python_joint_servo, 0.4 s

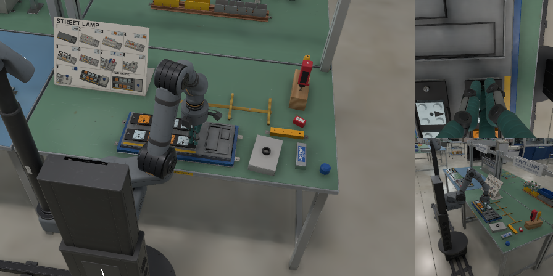R joints 70 -53 17 127 -12 42 -157, 383 -227 66, -1 -1 -100, -76 -66 1, 8. Torso joints 687. Base. Camera -779 -404 1453, 65 7 -76, 15 -99 3
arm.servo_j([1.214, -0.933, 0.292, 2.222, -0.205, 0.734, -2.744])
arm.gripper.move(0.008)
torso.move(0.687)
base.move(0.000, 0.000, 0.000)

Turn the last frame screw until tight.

arm.servo_j([1.155, -0.850, 0.273, 2.255, -0.204, 0.716, -1.869])
arm.gripper.move(0.000)
